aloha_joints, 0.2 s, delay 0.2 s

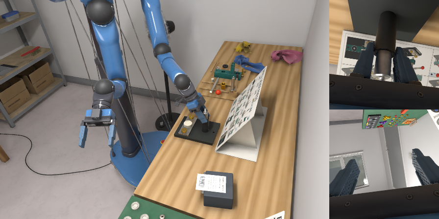R joints 63 -6 131 -8 -61 7, 279 -656 1107, 31 -85 -42, 94 34 0, 94. L joints -49 24 70 -23 -74 52, 519 -161 885, 51 0 -86, 0 100 0, 36. Torso joints 749. Base. Camera 802 -1102 1717, -37 70 -61, 91 40 -10
[-0.857, 0.412, 1.220, -0.408, -1.288, 0.904, 0.38, 1.092, -0.097, 2.286, -0.134, -1.062, 0.123, 1.00, 0.749, 0.000, 0.000, 0.000]

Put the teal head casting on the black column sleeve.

[-0.856, 0.410, 1.221, -0.407, -1.286, 0.904, 0.63, 1.092, -0.097, 2.287, -0.134, -1.063, 0.122, 1.00, 0.749, 0.000, 0.000, 0.000]
